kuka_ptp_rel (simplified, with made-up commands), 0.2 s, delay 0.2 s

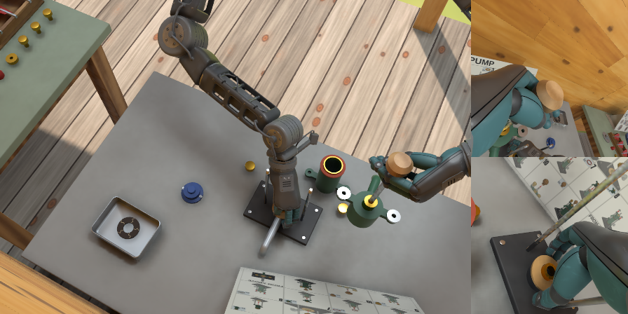R joints 54 9 -76 80 25 -64 42, 564 88 45, 5 -9 -99, 87 49 1, 65, tips 15 7 124, 23 87 125, 6 87 126, -10 40 65. L joints 52 58 -29 93 114 -63 46, 579 232 435, -18 -93 -32, -97 13 19, 0, tips 15 -54 119, 23 -47 123, 5 -36 117, -10 -44 56. Torso joints 333. Base. Camera 984 139 1174, -41 -17 -90, -34 94 -3

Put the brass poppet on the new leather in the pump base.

R: PTP_REL {A1 0.47, A2 0.86, A3 0.63, A4 2.59, A5 0.51, A6 -2.04, A7 0.09}
R: GRIP(56.2)
R: SET_thumb({thumb_x -0.2, thumb_y 4.9, thumb_z 0.0})
R: SET_index({index_x 0.1, index_y -4.8, index_z 0.0})
R: SET_middle({middle_x 0.0, middle_y -5.1, middle_z 0.0})
